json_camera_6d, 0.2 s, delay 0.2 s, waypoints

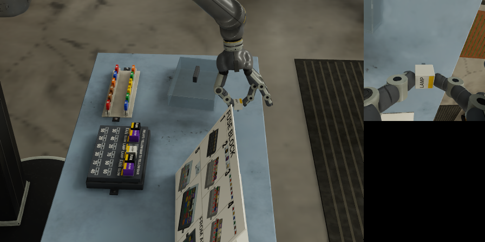R 179 -66 1780, 12 90 42, 99 -11 -4, 21, tips 0 -24 175, 30 95 176, 0 21 177, -30 95 176. Camera 2027, 0 -77 -64
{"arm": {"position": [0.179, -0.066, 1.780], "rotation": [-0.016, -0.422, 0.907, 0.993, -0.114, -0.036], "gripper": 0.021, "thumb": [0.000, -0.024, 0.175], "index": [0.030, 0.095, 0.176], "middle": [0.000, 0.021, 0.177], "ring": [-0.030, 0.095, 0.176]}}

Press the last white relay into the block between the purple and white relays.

{"arm": {"position": [0.158, -0.097, 1.739], "rotation": [0.183, -0.415, 0.891, 0.981, 0.019, -0.192], "gripper": 0.007, "thumb": [0.000, -0.001, 0.166], "index": [0.030, 0.095, 0.176], "middle": [0.000, -0.011, 0.162], "ring": [-0.030, 0.095, 0.176]}}
